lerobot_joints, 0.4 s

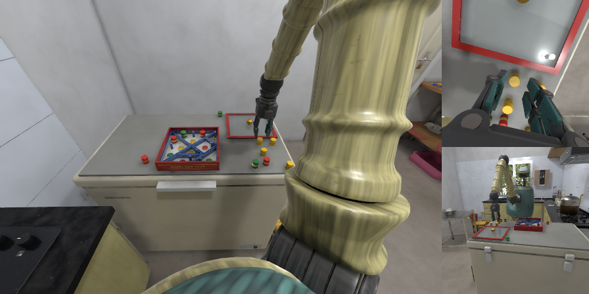R joints 163 19 -44 118 -1 -37 -2, 463 -640 937, 0 0 -100, -69 -72 0, 42. Torso joints 528. Base. Head -43 40. Camera 113 -58 1386, 57 -52 -64, -68 -74 0
{"j1.pos": 162.7, "j2.pos": 18.8, "j3.pos": -43.6, "j4.pos": 117.7, "j5.pos": -1.3, "j6.pos": -37.0, "j7.pos": -2.1, "grip.pos": 37, "t1.pos": 527.9, "forward.pos": 0.0, "left.pos": 0.0, "turn_left.pos": 0.0, "pan.pos": -42.5, "tilt.pos": 39.9}

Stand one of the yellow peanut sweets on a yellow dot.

{"j1.pos": 162.5, "j2.pos": 18.9, "j3.pos": -43.5, "j4.pos": 117.9, "j5.pos": -1.3, "j6.pos": -36.6, "j7.pos": -2.1, "grip.pos": 37, "t1.pos": 527.8, "forward.pos": 0.0, "left.pos": 0.0, "turn_left.pos": 0.0, "pan.pos": -42.5, "tilt.pos": 39.9}
